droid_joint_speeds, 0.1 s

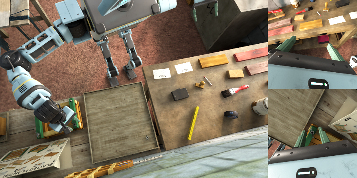R joints 123 77 -83 98 -87 83 -9, 522 -464 130, 21 12 -97, 49 -87 0, 43. L joints -6 29 91 137 98 -88 133, 255 520 183, 81 -11 -58, -39 -84 -39, 110. Torso joints 313. Base. Camera 730 -250 964, -28 17 -94, 44 90 3

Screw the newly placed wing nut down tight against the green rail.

[0.09, -0.33, -0.04, -0.30, -0.07, 0.60, 0.04, 0.61, 0.00, 0.00, 0.00, 0.00, 0.00, 0.00, 0.00, 0.00, 0.000, 0.000, 0.000, 0.00]
